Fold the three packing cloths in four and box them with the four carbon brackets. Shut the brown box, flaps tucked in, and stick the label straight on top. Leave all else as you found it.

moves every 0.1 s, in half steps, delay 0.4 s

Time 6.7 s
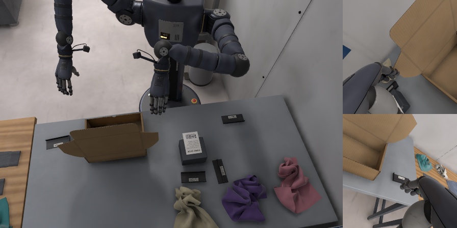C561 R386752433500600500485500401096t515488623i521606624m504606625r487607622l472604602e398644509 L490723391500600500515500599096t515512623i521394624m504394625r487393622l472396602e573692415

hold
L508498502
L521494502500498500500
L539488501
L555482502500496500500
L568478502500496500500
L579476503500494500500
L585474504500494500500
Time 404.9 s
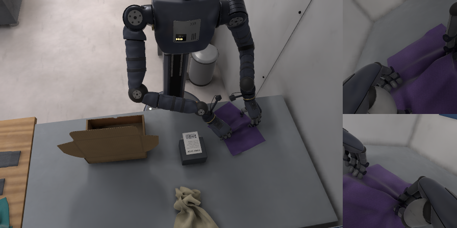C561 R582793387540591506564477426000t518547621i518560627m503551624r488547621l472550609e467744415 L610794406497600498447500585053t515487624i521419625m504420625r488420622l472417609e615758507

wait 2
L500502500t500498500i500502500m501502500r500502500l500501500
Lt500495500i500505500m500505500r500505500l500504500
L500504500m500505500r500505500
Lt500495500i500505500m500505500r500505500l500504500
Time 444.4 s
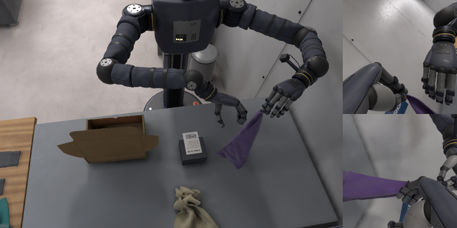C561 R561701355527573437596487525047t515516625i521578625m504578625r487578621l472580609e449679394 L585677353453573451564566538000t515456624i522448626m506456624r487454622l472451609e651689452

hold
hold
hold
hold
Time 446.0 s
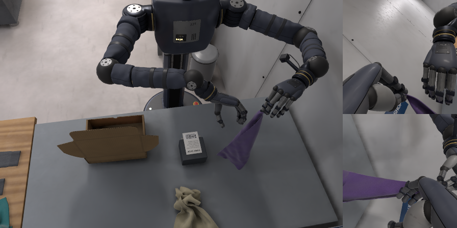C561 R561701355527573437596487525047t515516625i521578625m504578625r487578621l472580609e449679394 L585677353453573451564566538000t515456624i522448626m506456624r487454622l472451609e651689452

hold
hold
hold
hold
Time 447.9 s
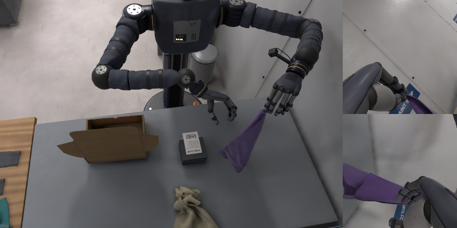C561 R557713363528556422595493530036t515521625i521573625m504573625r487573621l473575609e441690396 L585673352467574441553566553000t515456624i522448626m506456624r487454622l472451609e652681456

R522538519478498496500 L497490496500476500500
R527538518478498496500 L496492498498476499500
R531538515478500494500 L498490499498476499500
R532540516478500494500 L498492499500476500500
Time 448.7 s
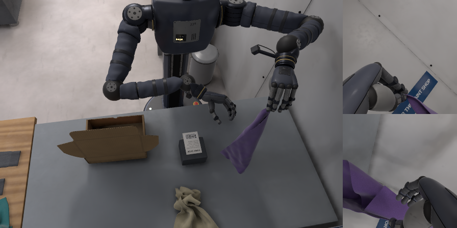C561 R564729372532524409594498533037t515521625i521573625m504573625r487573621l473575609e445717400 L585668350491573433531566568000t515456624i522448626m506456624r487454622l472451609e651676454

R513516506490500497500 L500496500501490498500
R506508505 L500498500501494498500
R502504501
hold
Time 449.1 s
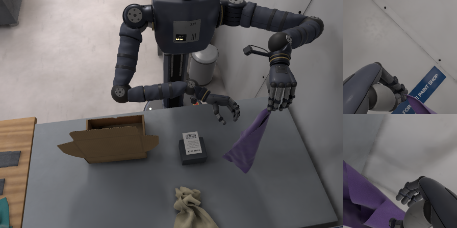C561 R570735375534510407594500534037t515521625i521573625m504573625r487573621l473575609e451730405 L585667350500573432521567572000t515456624i522449626m506456624r487454622l472451609e649674450

hold
hold
hold
hold
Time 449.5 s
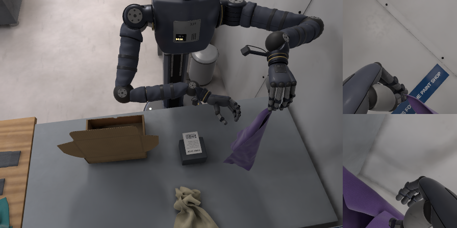C561 R571737375534507406594500534037t515521625i521573625m504573625r487573621l473575609e453733407 L585666350503574432518566573000t515456624i522449626m506456624r487454622l472451609e648673449

hold
L500500500
hold
hold
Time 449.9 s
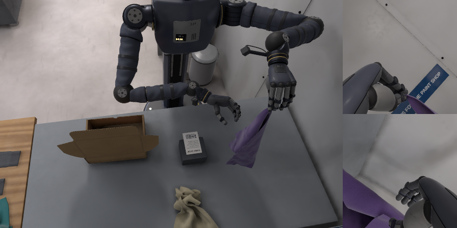C561 R571737375534507406594500534037t515521625i521573625m504573625r487573621l473575609e453733407 L585666350503574432518566573000t515456624i522449626m506456624r487454622l472451609e648673449

hold
hold
hold
hold
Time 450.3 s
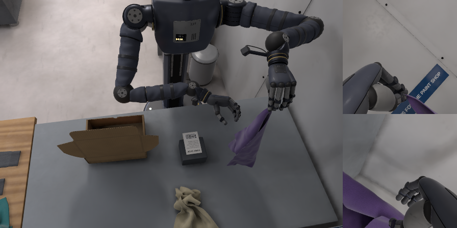C561 R571737375534507406594500534037t515521625i521573625m504573625r487573621l473575609e453733407 L585666350503574432519566573000t515456624i522449626m506456624r487454622l472451609e648673449

hold
hold
hold
hold
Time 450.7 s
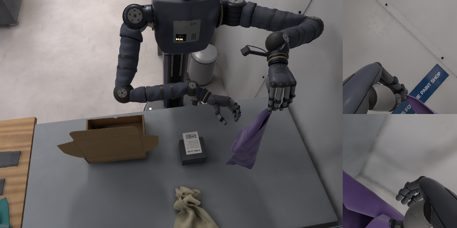C561 R571737375534507406594500534037t515521625i521573625m504573625r487573621l473575609e453733407 L585666350503574432518566573000t515456624i522449626m506456624r487454622l472451609e648673449

hold
hold
hold
hold
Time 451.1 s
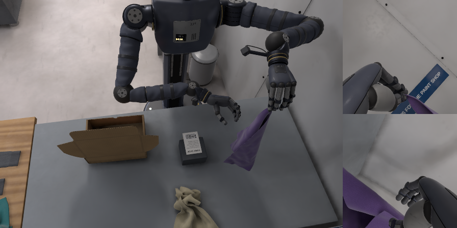C561 R571737375534507406594500534037t515521625i521573625m504573625r487573621l473575609e453733407 L585666350503574432518566573000t515456624i522449626m506456624r487454622l472451609e648673449

hold
hold
hold
hold
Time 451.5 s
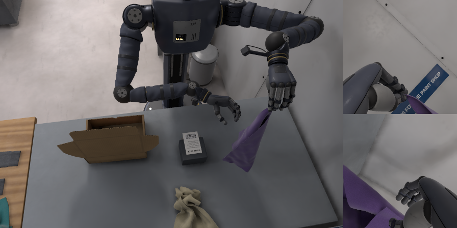C561 R571737375534507406594500534037t515521625i521573625m504573625r487573621l473575609e453733407 L585666350503574432518566573000t515456624i522449626m506456624r487454622l472451609e648673449

hold
hold
hold
hold
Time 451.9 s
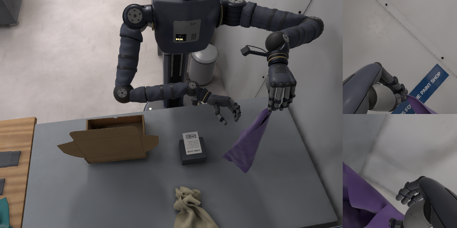C561 R571737375534507406594500534037t515521625i521573625m504573625r487573621l473575609e453733407 L585666350503574432518566573000t515456624i522449626m506456624r487454622l472451609e648673449

hold
hold
hold
R503498499500502500500e507494495
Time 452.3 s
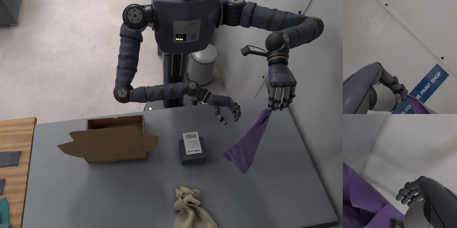C561 R571737375534507406594500534037t515521625i521573625m504573625r487573621l473575609e453733407 L585666350503574432518566573000t515456624i522449626m506456624r487454622l472451609e648673449

R507498495500506500500
R512500490502510501500
R514500489502514501500
R518498486502518501500
R520498486502520501500
R522498486502520501500
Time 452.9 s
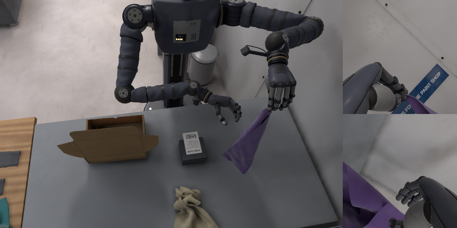C561 R572737375532507406595500532037t515521625i521573625m504573625r487573621l473575609e454733407 L585666350503574432519566573000t515456624i522449626m506456624r487454622l472451609e648673449

R520498486502520501500
R520498483502518501500
R517500479502514501500
R514500476500512500500
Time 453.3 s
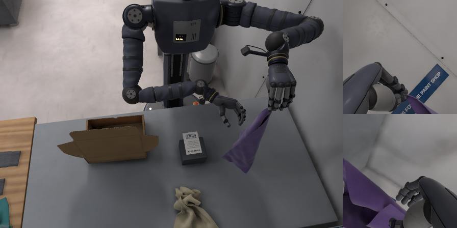C561 R575737371519509402598500519037t515521625i521573625m504573625r487573621l473575609e462735407 L585666350503574432518566573000t515456624i522449626m506456624r487454622l472451609e648673449

R510500471500510500500
R508500475501506498500
R507498477501504498500
R506498483500504500500
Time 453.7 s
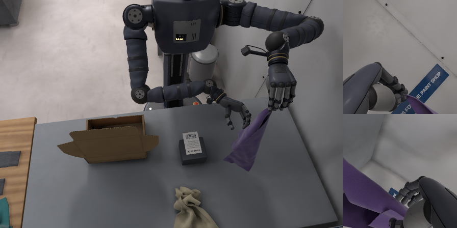C561 R579737368508511401600501508037t515521625i521573625m504573625r487573621l473575609e472736408 L585666350503574432518566573000t515456624i522449626m506456624r487454622l472451609e648673449

R503500488
hold
hold
hold
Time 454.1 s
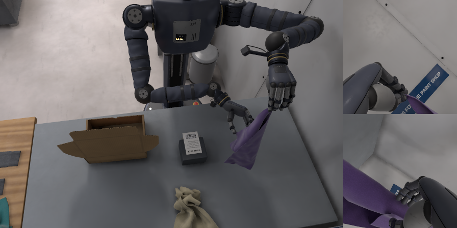C561 R581737362502511401600500502037t515521625i521573625m504573625r487573621l473575609e476736408 L585666350503574432518566573000t515456624i522449626m506456624r487454622l472451609e648673449

hold
R500500500
hold
hold
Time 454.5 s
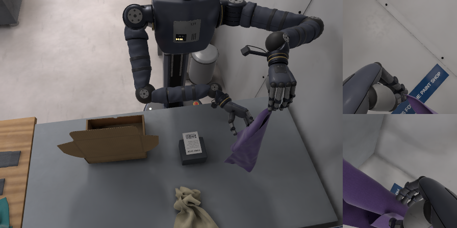C561 R581737361501511401600500501037t515521625i521573625m504573625r487573621l473575609e477735408 L585666350503574432518566573000t515456624i522449626m506456624r487454622l472451609e648673449

hold
hold
hold
hold
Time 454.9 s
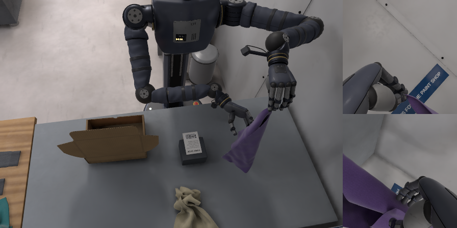C561 R581737361501511401600500501037t515521625i521573625m504573625r487573621l473575609e477735408 L585666350503574432518566573000t515456624i522449626m506456624r487454622l472451609e648673449

hold
hold
hold
hold
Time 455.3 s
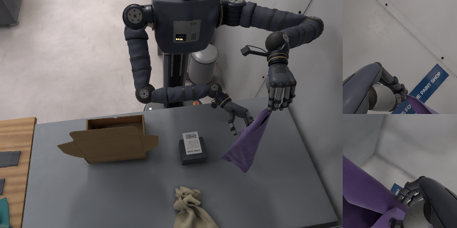C561 R581737361501511401600500501037t515521625i521573625m504573625r487573621l473575609e477735408 L585666350503574432518566573000t515456624i522449626m506456624r487454622l472451609e648673449

hold
hold
hold
hold
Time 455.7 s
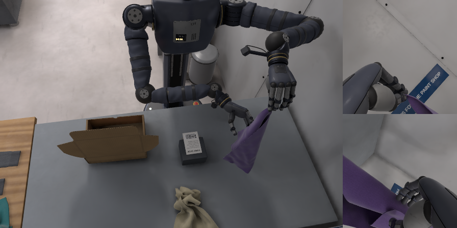C561 R581737361501511401600500501037t515521625i521573625m504573625r487573621l473575609e477735408 L585666350503574432518566573000t515456624i522449626m506456624r487454622l472451609e648673449

hold
hold
Rt500503500i500498500m500497500r500498500l500497500
Rt500506500i500496500m500495500r500495500l500495500
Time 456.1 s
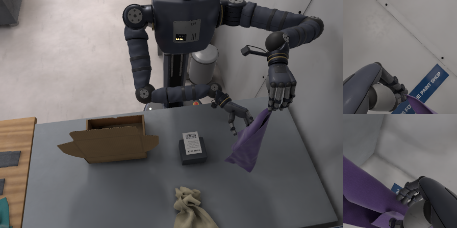C561 R581737361501511401600500501037t515521625i521573625m504573625r487573621l473575609e477735408 L585666350503574432518566573000t515456624i522449626m506456624r487454622l472451609e648673449

Ri500496500m500495500l500495500
Rt500505500i500496500m500495500r500495500l500495500
Rt500505500i500496500m500495500r500495500l500495500
Rt500505500i500496500m500495500r500495500l500495500
Rt500505500i500496500m500495500r500495500l500495500
Rt500505500i500496500m500495500r500495500l500495500
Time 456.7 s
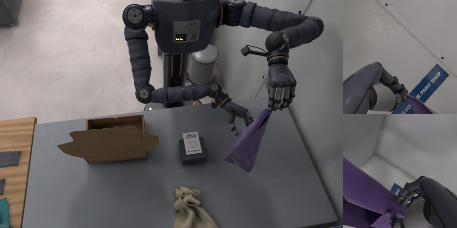C561 R581737361501511401600500501027t515527625i521569625m504568625r488569621l473570609e477735408 L585666350503574432518566573000t515456624i522449626m506456624r487454622l472451609e648673449

Rt500505500i500496500m500495500r500495500l500495500
Rt500505500i500496500m500495500r500495500l500495500
Rt500505500i500496500m500495500r500495500l500495500
Rt500505500i500495500m500494500r500495500l500495500
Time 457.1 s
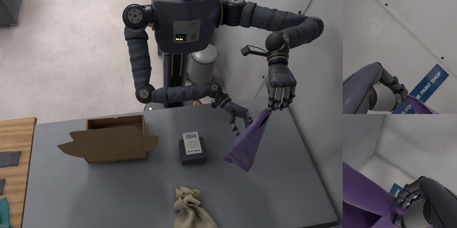C561 R581737361501511401600500501016t515532625i521564625m504562625r488563621l472564609e477735408 L585666350503574432518566573000t515456624i522449626m506456624r487454622l472451609e648673449

Rt500505500i500495500m500494500r500495500l500495500
Rt500506500i500495500m500494500r500495500l500495500
Rt500507499i500495500m500494499r500495500l500495500
Ri500494500m500494499r500495500l500495500
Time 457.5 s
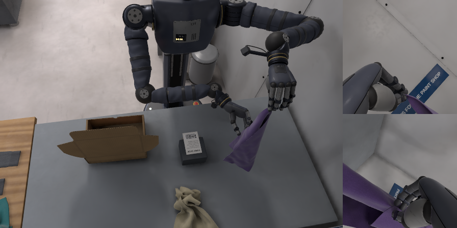C561 R581737361501511401600500501004t515538625i521559625m504556626r487556622l472557609e477735408 L585666350503574432518566573000t515456624i522449626m506456624r487454622l472451609e648673449

Rt500503498i500493499r500496500
Ri500491498
Rt501516495i499491497m501494497
Rt503530489i498486494m501491495
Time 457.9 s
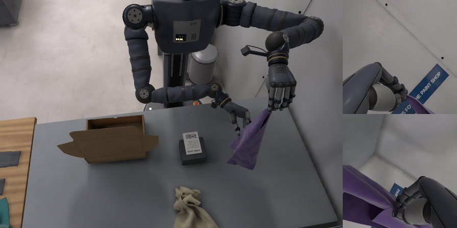C561 R581737361501511401600500501000t515540626i521555626m504552627r487550622l472551609e477735408 L585666350503574432518566573000t515456624i522449626m506456624r487454622l472451609e648673449

Rt504541481i498482491m501489493
R500500500t505541481i498480491m501488493
R503500499
hold
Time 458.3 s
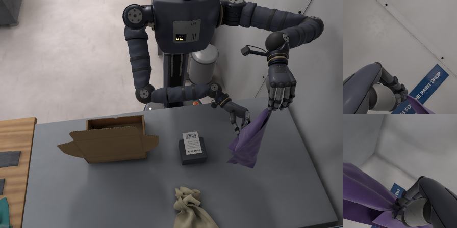C561 R581737361501511401600500501000t515538626i521551626m504549627r487547622l472549609e477735408 L585666350503574432518566573000t515456624i522449626m506456624r487454622l472451609e648673449

Rt503538481i497478490
hold
hold
hold
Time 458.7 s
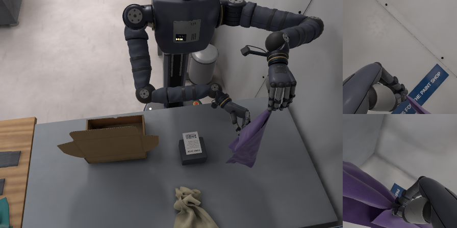C561 R581737360501511401600500501000t517541626i523554627m508551628r487547622l472549609e477735408 L585666350503574432519566573000t515456624i522449626m506456624r487454622l472451609e648673449

hold
hold
hold
hold
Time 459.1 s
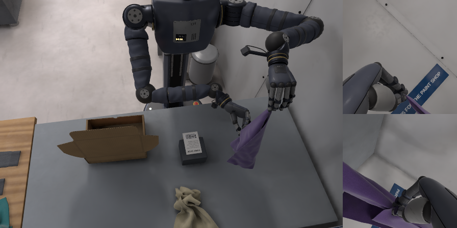C561 R581737361501511401600500501000t517542626i522554627m508551628r487547622l472549609e478735408 L585667350503574432519566573000t515456624i522449626m506456624r487454622l472451609e648673449

hold
hold
hold
hold
